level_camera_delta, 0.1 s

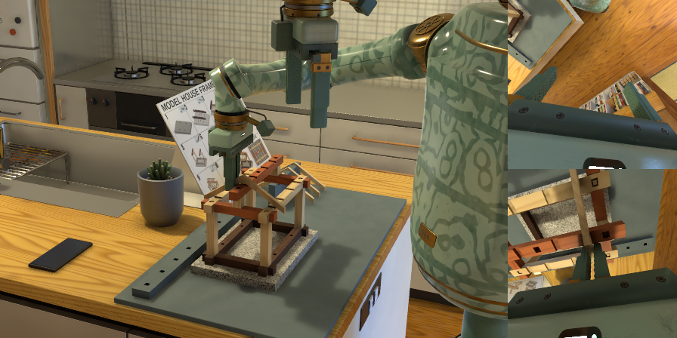R -40 526 1349, 0 100 0, -40 1 -92, 7. L 71 250 924, 0 100 0, 21 0 -98, 110. Base. Camera 732, 0 34 94, 100 -1 0

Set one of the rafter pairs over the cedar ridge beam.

R500506500500500500493 L500500500 B500500500
